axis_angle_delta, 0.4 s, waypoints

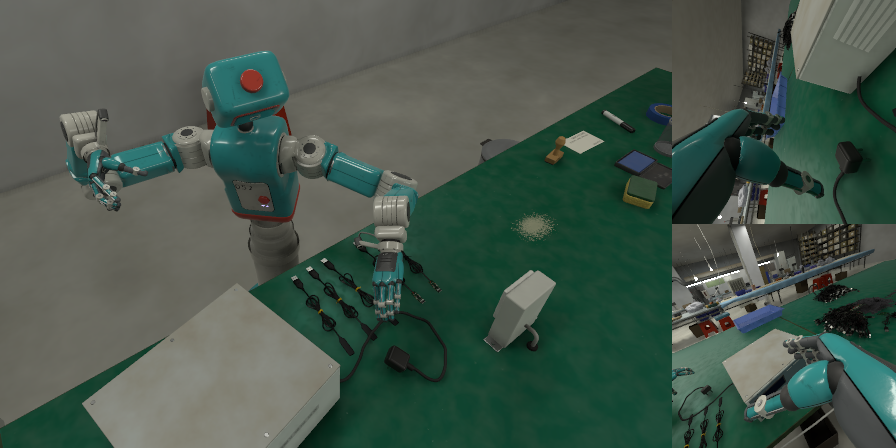R 389 -97 308, 12 92 -36, 99 -13 0, 63, tips 10 -8 81, 14 69 82, 3 70 83, -8 70 80, -19 69 68. L 450 355 142, 38 25 -89, -92 24 -32, 63, tips 10 8 81, 14 -69 82, 3 -70 83, -8 -70 80, -19 -69 68. Camera 895 327 760, -71 -10 -70, -14 99 0

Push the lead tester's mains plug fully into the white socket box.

right position: 0.0 0.0 0.0
left position: 2.6 1.7 -6.3; rotation: 0.68 0.43 -0.59 13.5
